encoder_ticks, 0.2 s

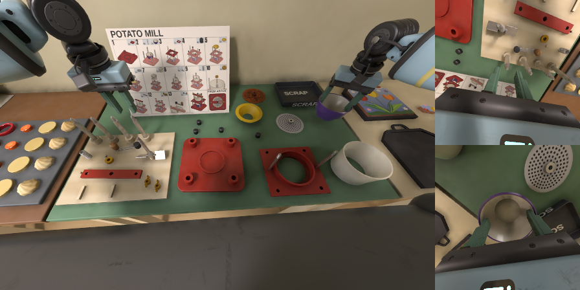R joints 124 55 -98 69 -86 88 -137, 588 -465 93, -1 -1 -100, 49 87 -1, 78. L joints 130 45 -93 97 99 -94 52, 530 239 164, -1 -1 -100, 0 100 -1, 32. Torso joints 385. Base. Head -4 56. Camera 193 -5 454, 55 -4 -83, -7 -100 0
3455,2670,937,2828,1065,3054,486,78,3529,2557,990,3152,3178,978,2645,32,385,0,0,2048,2005,2689

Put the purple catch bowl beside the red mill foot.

3479,2680,951,2938,1067,3083,552,82,3529,2557,990,3151,3178,978,2645,32,385,0,0,2048,2006,2688
